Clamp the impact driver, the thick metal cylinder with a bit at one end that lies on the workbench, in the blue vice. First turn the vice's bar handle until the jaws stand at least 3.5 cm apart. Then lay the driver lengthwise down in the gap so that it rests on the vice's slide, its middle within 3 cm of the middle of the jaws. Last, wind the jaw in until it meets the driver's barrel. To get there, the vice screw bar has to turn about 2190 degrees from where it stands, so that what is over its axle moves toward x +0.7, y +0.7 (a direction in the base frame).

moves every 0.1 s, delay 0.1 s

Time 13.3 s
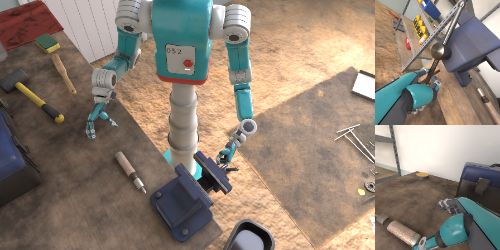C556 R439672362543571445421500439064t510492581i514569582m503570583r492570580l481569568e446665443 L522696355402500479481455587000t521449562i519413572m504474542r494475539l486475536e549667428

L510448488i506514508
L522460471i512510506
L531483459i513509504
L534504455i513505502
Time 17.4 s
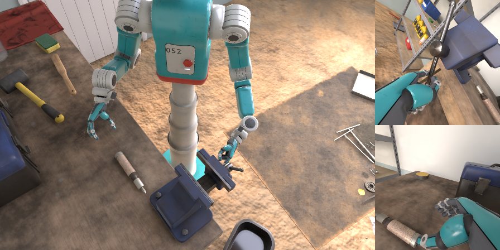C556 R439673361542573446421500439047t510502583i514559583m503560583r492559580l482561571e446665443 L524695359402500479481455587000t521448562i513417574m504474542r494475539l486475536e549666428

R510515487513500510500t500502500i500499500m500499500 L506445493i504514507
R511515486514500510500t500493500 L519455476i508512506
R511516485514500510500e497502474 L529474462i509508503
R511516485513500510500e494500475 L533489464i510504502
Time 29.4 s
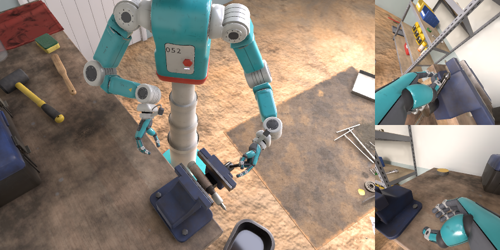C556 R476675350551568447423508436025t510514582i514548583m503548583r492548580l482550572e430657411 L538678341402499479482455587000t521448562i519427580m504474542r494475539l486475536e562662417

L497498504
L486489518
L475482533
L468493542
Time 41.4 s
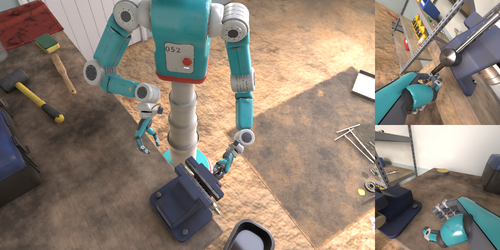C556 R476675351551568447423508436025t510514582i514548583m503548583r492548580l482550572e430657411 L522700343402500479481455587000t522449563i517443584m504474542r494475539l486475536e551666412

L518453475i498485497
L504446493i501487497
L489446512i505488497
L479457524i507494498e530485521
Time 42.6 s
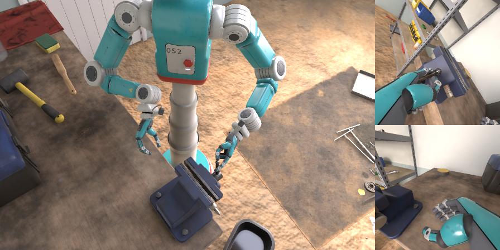C556 R477675350551568447423508436025t510514582i514548583m503548583r492548580l482550572e430657411 L519673345402499479481455587000t522449563i522418575m504474542r494475539l486475536e571656417

Li499514506
Li498514506
Li498514506
Li497514506
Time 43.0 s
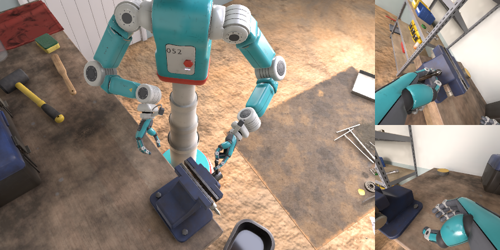C556 R477675350551568447423508436025t510514582i514548583m503548583r492548580l482550572e430657411 L519673346402499479482455587000t522449563i524422576m504474542r494475539l486475536e571656418

Li497514506
Li496514506
Li496514505
hold
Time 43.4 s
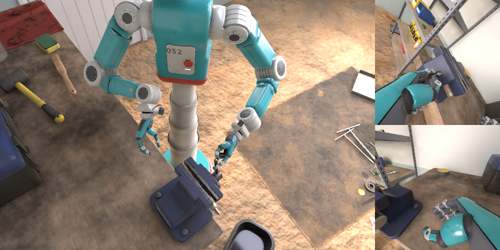C556 R477675350551568447423508436025t510514582i514548583m503548583r492548580l482550572e430657411 L519673346402499479481455587000t522449563i523424578m504474542r494475539l486475536e571656418

Li495514505
L498500501i495515505
L503499496
L511496493i495515504
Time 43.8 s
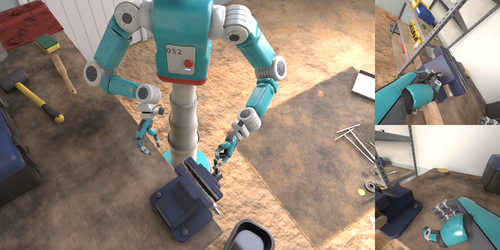C556 R477675350551568447423508436025t510514582i514548583m503548583r492548580l482550572e430657411 L519673345402499479481455587000t522449563i521426579m504474542r494475539l486475536e571656418

L523491504i495512503
L533488519i497508501
L537486527i498505501
L535486527i502493498
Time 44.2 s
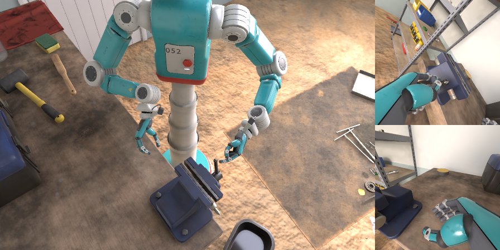C556 R476675350551568447423508436025t510514582i514548583m503548583r492548580l482550572e430657411 L528670348402499479482455587000t522449563i516440584m504474542r494475539l486475536e573653422

L521490517i503489498
L507496507i503490497
Li502493498
Li501495498
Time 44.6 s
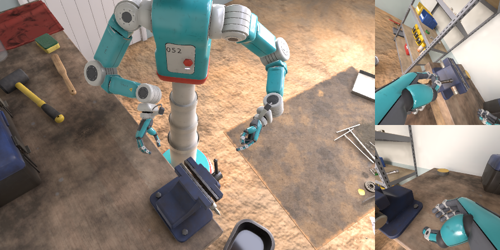C556 R477675350551568447423508436025t510514582i514548583m503548583r492548580l482550572e430657411 L538666355402499479482455587000t522449563i518432582m504474542r494475539l486475536e575650431

hold
hold
hold
hold
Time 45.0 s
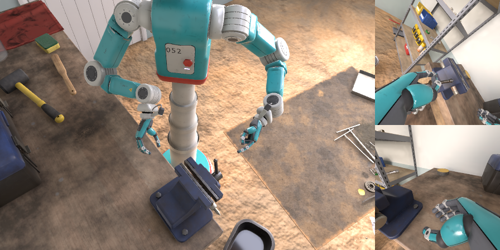C556 R477675350551568447423508436025t510514582i514548583m503548583r492548580l482550572e430657411 L538666355402499479482455587000t522449563i519427580m504474542r494475539l486475536e575650431

hold
hold
hold
hold
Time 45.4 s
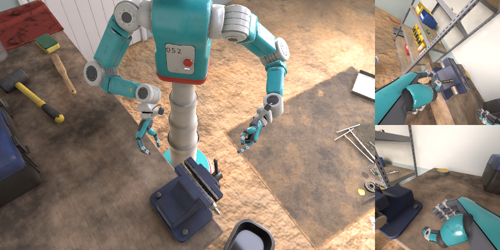C556 R477675350551568447423508436025t510514582i514548583m503548583r492548580l482550572e430657411 L538666355402499479482455587000t522449563i519427580m504474542r494475539l486475536e575650431

hold
hold
hold
hold
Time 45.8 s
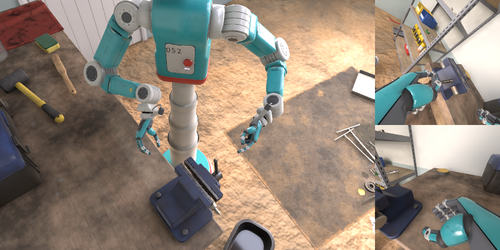C556 R477675350551568447423508436025t510514582i514548583m503548583r492548580l482550572e430657411 L538666355402499479482455587000t522449563i519427580m504474542r494475539l486475536e575650431

done
